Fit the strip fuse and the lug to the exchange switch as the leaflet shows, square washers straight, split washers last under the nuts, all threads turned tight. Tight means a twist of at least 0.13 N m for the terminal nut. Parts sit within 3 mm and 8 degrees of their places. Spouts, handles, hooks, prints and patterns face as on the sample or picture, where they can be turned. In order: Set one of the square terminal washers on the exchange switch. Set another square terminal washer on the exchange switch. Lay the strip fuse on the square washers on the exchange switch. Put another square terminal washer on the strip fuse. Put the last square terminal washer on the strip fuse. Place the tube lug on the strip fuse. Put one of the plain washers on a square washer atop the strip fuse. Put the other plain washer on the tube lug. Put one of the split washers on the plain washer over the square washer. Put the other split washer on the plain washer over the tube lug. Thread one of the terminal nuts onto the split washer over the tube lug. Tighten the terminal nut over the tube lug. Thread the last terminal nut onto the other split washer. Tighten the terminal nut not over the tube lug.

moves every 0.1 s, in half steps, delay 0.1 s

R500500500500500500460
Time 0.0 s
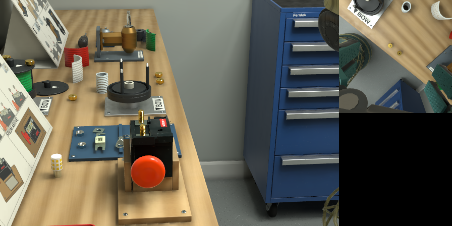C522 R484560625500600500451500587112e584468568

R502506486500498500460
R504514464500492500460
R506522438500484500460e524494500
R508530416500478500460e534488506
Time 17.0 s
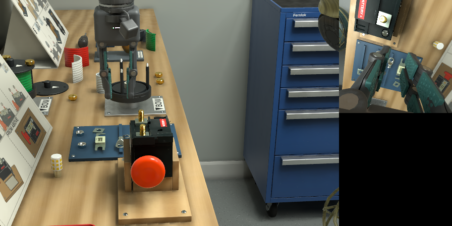C522 R475592506500600500400500491028e559477571

R458562554e455522517
R469570539500498500500e458524507
R479572527
R489564514
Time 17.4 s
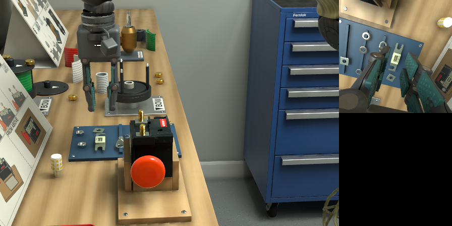C522 R466605518501600500400501490028e549482575

R497548506
R500528502
R500510500
hold
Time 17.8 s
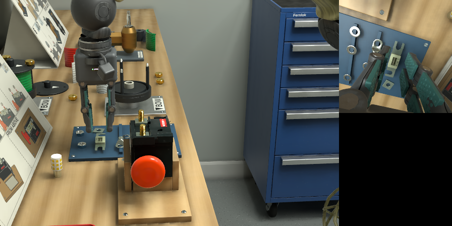C522 R465616520501600500401501490028e544486573

hold
hold
R500518512
R501536520
R499540516500502500500
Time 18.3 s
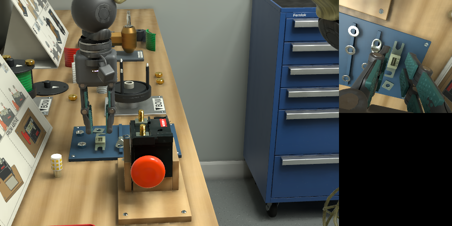C522 R465618521500600500401500490028e544486574

R499532506
R502518498
hold
hold
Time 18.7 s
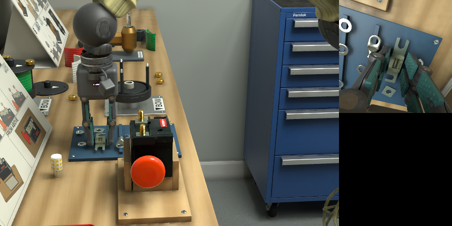C522 R465625523500600500400500491028e541489573

hold
R500500500500500500472
hold
hold
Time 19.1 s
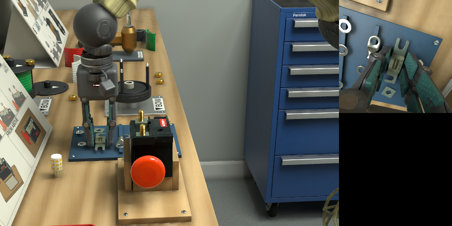C522 R465625523500600500400500491022e541489573

hold
hold
hold
R500480500
R502458498
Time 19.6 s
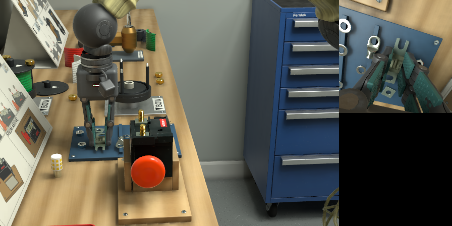C522 R465625523500600500400500491020e541489573

R505432495
R508416487
R514412476
R520414465e546472492
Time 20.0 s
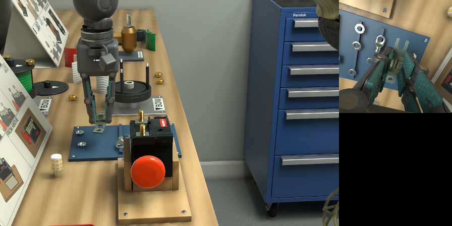C522 R466609521500600500400500491020e546483576

R531424450e548478482
R537436437
R542452430
R545464425
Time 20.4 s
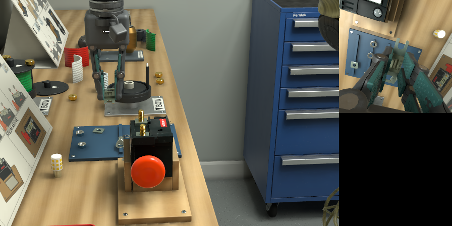C522 R472595511500600500400500491020e557478573

R548476419
R549486417
R543496426
R539502436
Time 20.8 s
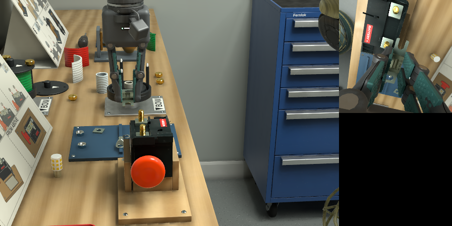C522 R483589492500600500400500491020e564478564

R528504452e518508467
R520504467e512506476
R511502482
hold
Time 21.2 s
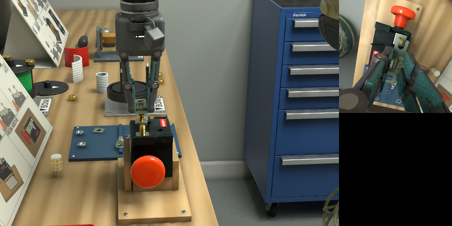C522 R489590482500600500400500491020e567480557

R500500502
hold
R500502500
R500512500
